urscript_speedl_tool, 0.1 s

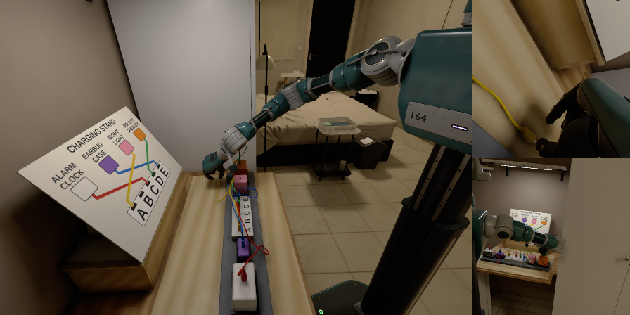R -112 500 739, 6 91 41, -99 9 -6, 11, tips 15 28 124, 15 65 126, 6 44 74, -10 40 66, -21 39 60. Base. Camera 556, -2 49 87, 100 5 0

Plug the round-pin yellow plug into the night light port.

speedl(in_tool([0.025, -0.020, 0.022, 0.00, 0.00, 0.00]), a=5)
rq_move(226)
set_thumb([0.000, 0.000, 0.000])
set_index([0.000, 0.000, 0.000])
set_middle([0.000, 0.000, 0.000])
set_ring([0.000, 0.000, 0.000])
set_little([0.000, 0.000, 0.000])
set_base([0.000, 0.000, 0.00])
